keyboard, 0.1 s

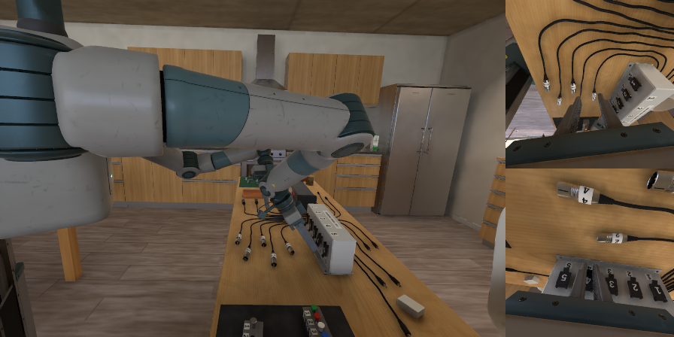R 216 410 697, 57 82 1, -2 0 100, 14. L 92 329 860, 17 82 -55, 96 0 28, 40. Base. Camera 453, 1 21 98, 100 -3 0

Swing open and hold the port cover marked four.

R> a3 r3 j4 x4
